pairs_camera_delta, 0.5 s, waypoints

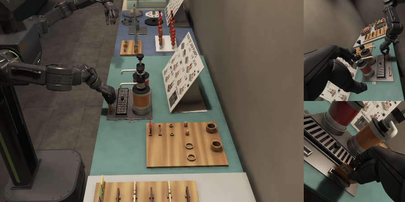R -213 2 1525, 5 83 56, 100 -5 0, 0, tips 11 33 105, 20 46 105, 3 45 105, -9 36 47, -18 35 43. L -232 -436 1675, 2 98 22, -52 -18 83, 54, tips 13 -6 105, 20 -73 105, 6 -73 105, -8 -34 55, -18 -33 50. Base. Camera 957, -1 -81 -58

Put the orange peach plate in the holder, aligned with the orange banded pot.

R: position x=+0 y=+6 z=+5 rotation rx=+0.0 ry=-3.2 rz=-0.2 thumb thumb_x=+0 thumb_y=+18 thumb_z=-8 index index_x=-1 index_y=-6 index_z=-3 middle middle_x=+1 middle_y=-10 middle_z=-6 ring ring_x=+0 ring_y=+0 ring_z=+0 little little_x=+0 little_y=+0 little_z=+0 | L: position x=+0 y=+0 z=+0 rotation rx=+0.0 ry=-0.1 rz=+0.1 grip=+1 thumb thumb_x=+0 thumb_y=+0 thumb_z=+0 index index_x=+0 index_y=+0 index_z=+0 middle middle_x=+0 middle_y=+0 middle_z=+0 ring ring_x=+0 ring_y=+0 ring_z=+0 little little_x=+0 little_y=+0 little_z=+0 | base forward=+0 left=+0 turn_left=+0.0
